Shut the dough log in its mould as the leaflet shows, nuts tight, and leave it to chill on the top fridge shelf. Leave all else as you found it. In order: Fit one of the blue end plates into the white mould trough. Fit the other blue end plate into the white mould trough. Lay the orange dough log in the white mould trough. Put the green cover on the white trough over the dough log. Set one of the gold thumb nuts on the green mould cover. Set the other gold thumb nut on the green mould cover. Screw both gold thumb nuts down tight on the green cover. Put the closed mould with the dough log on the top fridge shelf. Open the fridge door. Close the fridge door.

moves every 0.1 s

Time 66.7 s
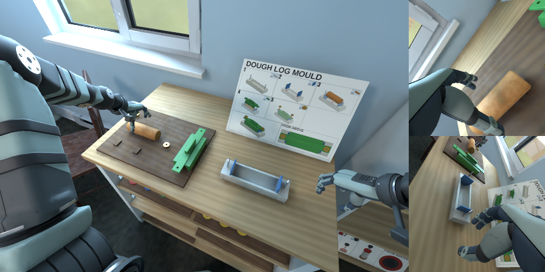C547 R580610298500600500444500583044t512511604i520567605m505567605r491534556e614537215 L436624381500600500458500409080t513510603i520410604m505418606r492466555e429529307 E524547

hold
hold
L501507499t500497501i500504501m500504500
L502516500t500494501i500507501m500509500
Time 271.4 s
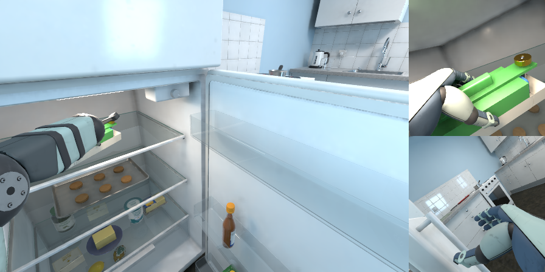C525 R657543253410500544544500590066t513500604i518579605m504578606r489579602e617562199 L399570390490581558586537464062t512497606i518420607m503424606r489425603e439534284 E500525

L475500515500500497500e487525519
L481501511499500496500e490523516
L487501507499500496500e493519512
L493501503499501496500e494513508
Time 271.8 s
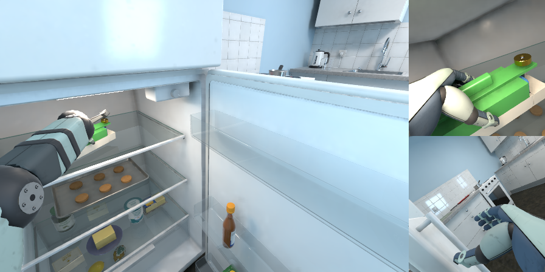C525 R657543253410500544544500590066t513500604i518579605m504578606r489579602e617562199 L391572396494583556588531463062t512497606i518420607m503424606r489425603e435543290 E500525

L495500501500500497500e496510506
L498498499500500498500e498506504
L499497498e500503502
Le501501501
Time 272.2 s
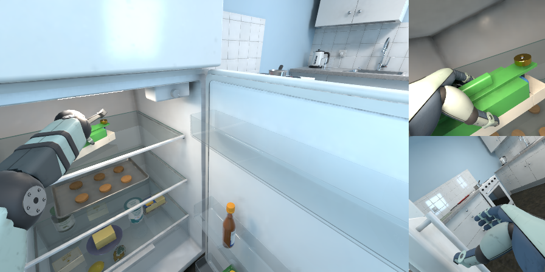C525 R657543253410500544544500590066t513500604i518579605m504578606r489579602e617562199 L390573397497583555589528463062t512497606i518420607m503424606r489425603e433546292 E500525

hold
hold
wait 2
L500499498t504464495i499513501
L500501498
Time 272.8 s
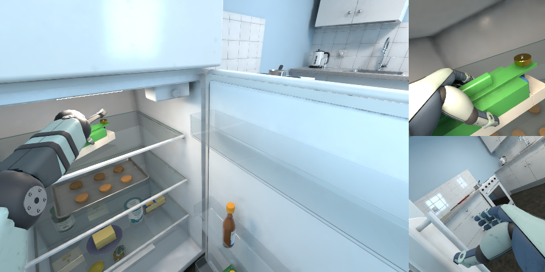C525 R657543253410500544544500590066t513500604i518579605m504578606r489579602e617562199 L390573397497583555588528463062t512497606i517421607m503424606r489425603e434546292 E500525

L499503497
L499502497
L500502498
L500502498
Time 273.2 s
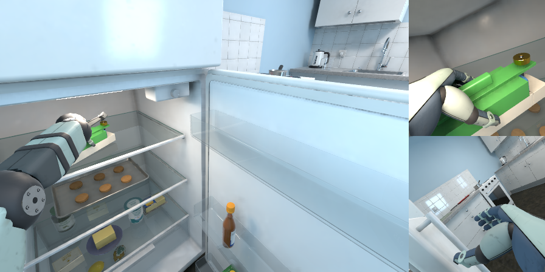C525 R657543253410500544544500590066t513500604i518579605m504578606r489579602e617562199 L390575397497583555588528463061t513497606i517421606m503425606r489426603e433546292 E500525

L500503498
L500503498t501464495i500512501
L500505498
L499497498
